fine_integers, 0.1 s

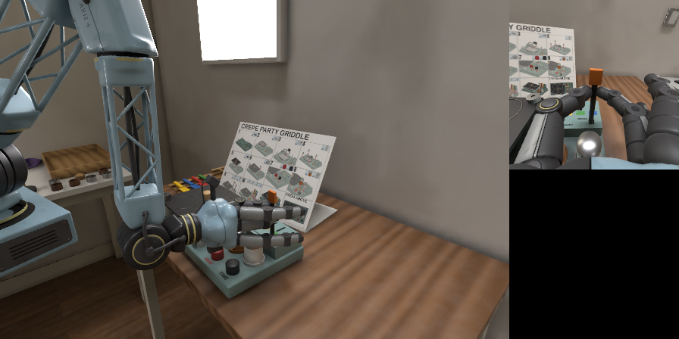R 448 -467 164, 93 -36 -8, -36 -93 3, 5, tips 0 -15 176, 30 95 176, 0 13 178, -30 95 176. Base. Camera -57 -807 484, 75 56 -34, 59 -81 -3
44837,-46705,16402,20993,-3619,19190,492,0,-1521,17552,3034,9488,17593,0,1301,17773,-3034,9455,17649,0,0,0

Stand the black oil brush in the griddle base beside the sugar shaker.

44841,-46719,15787,20992,-3618,19192,0,0,-921,17352,3034,9388,17593,0,201,17373,-3034,9516,17590,-5,1,-4
